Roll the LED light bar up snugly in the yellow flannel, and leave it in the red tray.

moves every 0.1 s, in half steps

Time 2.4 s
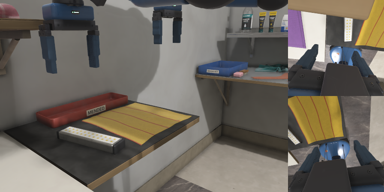C515 R520507451500600500569500573094e584473411 L461517378500600500569500573094e522479330

R500500500500500500460 L500500500500500500484
R511506496500492500460 L517500493502498501500
R526518491500480500460 L540502482505496504500
R540530487500472500500 L562506472506494505500
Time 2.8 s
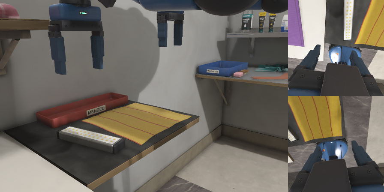C515 R523510450500600500561500579076e587475410 L466518375498600502567500574078e526481327

R547534485500466500460 L576506465508492507500
R551534484500464500460 L580506463508492507500
R551532484500464500470 L580506463508492507500
R554530483500466500500 L578508462508492507500
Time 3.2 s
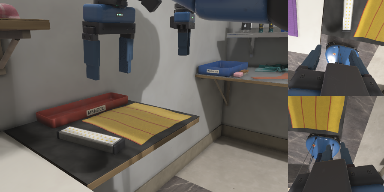C515 R535517447500600500537500593024e597481404 L484519367492599508562499578078e543487315

R561528482500468500500 L577510463508492507500
R572524478500474500500 L578508465509492505500
R586520474500482500500 L580506463509492505500
R596516472500486500500 L578506462508492507500
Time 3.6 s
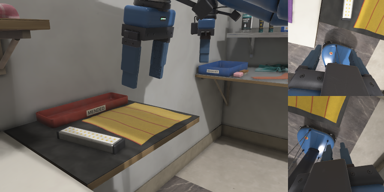C515 R552523441499600500519500598024e611486396 L501521359486598514557497582078e560488298

R598512469501488498500 L578508462508492507500
R597508471500488497500 L569506467508492507500
R596508472498486499500 L554504475506494505500
R585508473500488500500 L532504485
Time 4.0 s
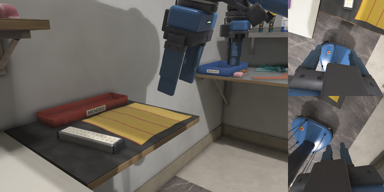C515 R573524435499600500509500600024e627488384 L515522352481597517553495585078e572483281

R569508478501490498500 L512502495
R543504487
R517502496498498499500
hold
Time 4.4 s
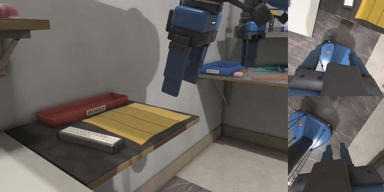C515 R581525432500600500506500600024e634488376 L516522352481597518553495585078e573482279

hold
hold
R500504500 L501504498
R500514500e500516500 L501516498e501514498
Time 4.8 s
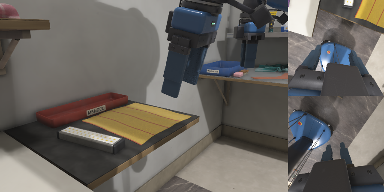C515 R581526432500600500506500600024e634488376 L516523352481597517553495585078e573482279

R500530500e500534500 L500530500e501532498
R500542500e501542498 L500542500e501542498
R500550500e503540497 L499550502e503540497
R500546500e501538498 L500546500e501538498
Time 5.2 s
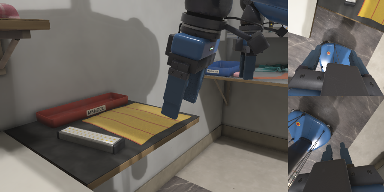C515 R581536432500600500506500600024e635496376 L516533352481597518553495585078e573490278

R500540500e500538500 L500538500e501538498
R500536500e500538500 L500536500e501538498
R500536500e500538500 L500536500e501538498
R500538500e501538498 L500538500e501538498
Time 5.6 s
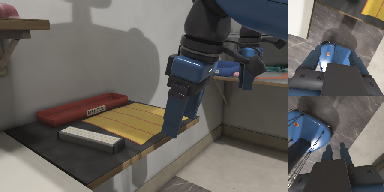C515 R581545432500600500506500600024e635504376 L516542352481597518553495585078e573498278

R500538500e501538498 L500538500e501538498
R500534500e500538500 L500536500e501538498
R500532500e500538500 L500532500e500538500
R500524500e499538502 L500524500e499540502
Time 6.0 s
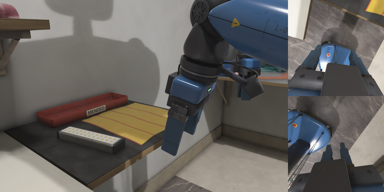C515 R581552432500600500506500600024e634513376 L516550352481597518553495585078e573507278

R500512500e499524502 Le499524502
R500502500 L500502500
hold
hold
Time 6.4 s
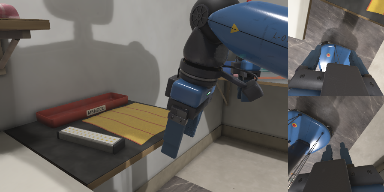C515 R581553432500600500506500600024e634516377 L516550352481597517553495585078e573510279

hold
hold
B503500500
B509500501
B516500501
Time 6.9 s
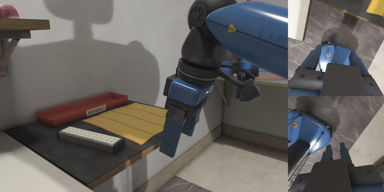C515 R580553433500600500506500600024e633516378 L515550353481597518553495585078e572510280

B522500502
B528500502
B532501502
B536501503
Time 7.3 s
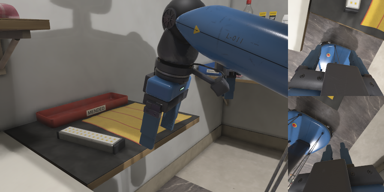C515 R569553443500600500505500600024e624516386 L504550362481597517552495585078e563510288

B539500503
B541500503
B542501503
B542501504
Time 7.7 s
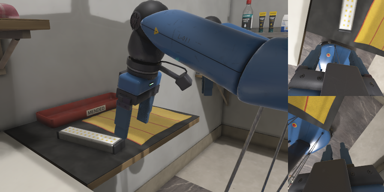C515 R554553455500600500504500600024e610516398 L490550373481597517552495586078e551510299

B540500504
B538500503
L501498499 B534500502
B530500502
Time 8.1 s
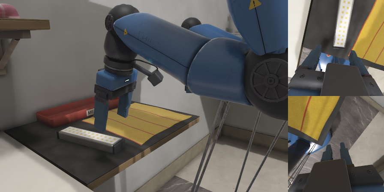C515 R541553465500600500503500600024e597516410 L478551383481597517551495586078e538510310

B524500502
B518501502
B512501501
hold
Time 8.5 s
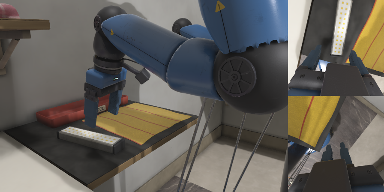C515 R535553470500600500503500600024e590516416 L472551388481597517550495586078e532510316

hold
hold
hold
hold
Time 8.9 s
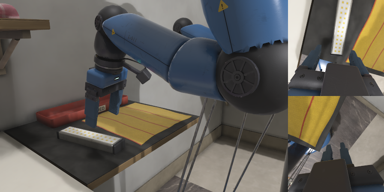C515 R536553470500600500503500600024e590516416 L472550387481597517550495586078e532510316

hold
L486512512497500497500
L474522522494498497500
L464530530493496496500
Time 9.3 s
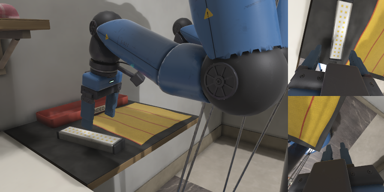C515 R535553470500600500503500600024e590516416 L469553390482597515550496587078e529512320

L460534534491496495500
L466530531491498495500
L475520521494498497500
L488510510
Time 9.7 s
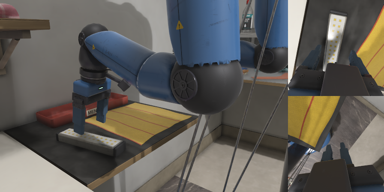C515 R535553470500600500503500600024e590516416 L462560396485598508548500588078e521515330

L497502503500500500500
hold
hold
L507500469500504500500
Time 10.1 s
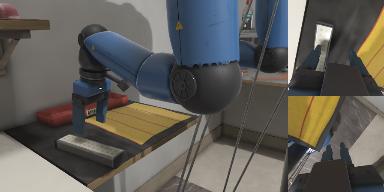C515 R535553470500600500503500600024e590516416 L462560396485598509548500588078e521515331

L515500437500506500500
L516500430500506500500
L513498441499506501500
L509500467
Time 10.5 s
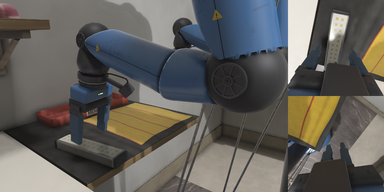C515 R535553469500600500503500600024e590516416 L465560382485598509552500585078e531512324

hold
L500500500
hold
L499504499
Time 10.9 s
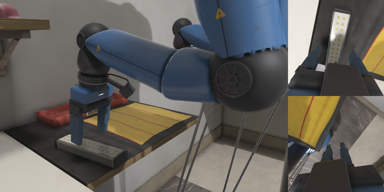C515 R535553470500600500503500600024e590516416 L465560382485598509552500585078e532512323

L497522500
L493540502
L492544503
L492540503
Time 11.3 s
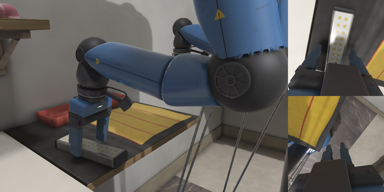C515 R535553470500600500503500600024e590516416 L463568382485599509552500585078e532512324

L496524502
hold
L501500499
L501500499500500500460
